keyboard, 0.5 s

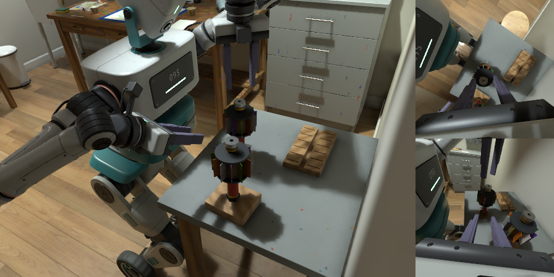R -71 469 621, 60 54 59, 70 -1 -71, 36. L 59 406 759, 0 100 0, 99 0 15, 52. Base. Camera 652, -4 61 79, 100 7 0

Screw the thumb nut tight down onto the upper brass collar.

L> d21 r25 w71
